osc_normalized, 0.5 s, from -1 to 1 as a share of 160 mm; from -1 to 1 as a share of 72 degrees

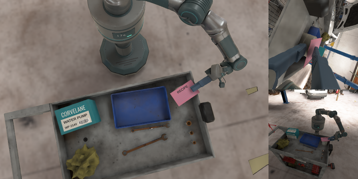R 614 294 1010, 32 -87 -38, 11 -36 93, 22. Camera 648 -55 1953, -11 3 -99, 24 97 0

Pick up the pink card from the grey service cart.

[0.008, -0.019, 0.000, -0.003, -0.006, 0.000, 1.00]
